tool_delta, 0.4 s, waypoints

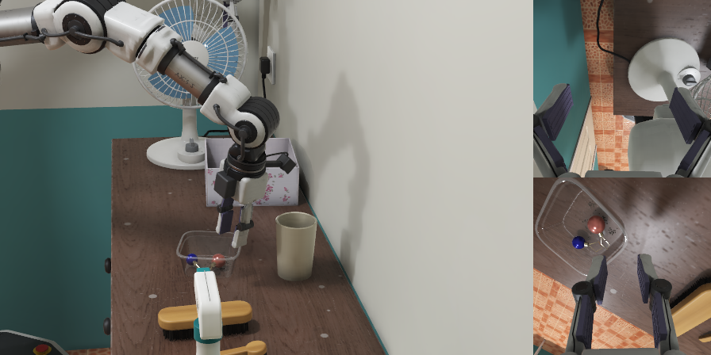R -46 649 1393, -16 97 18, 63 24 -73, 32. L -82 476 2194, 0 100 0, 16 0 -99, 96. Camera 1551, 1 37 93, 100 -2 0

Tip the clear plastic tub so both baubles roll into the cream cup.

R506501518500500500500 L500500500500500500500
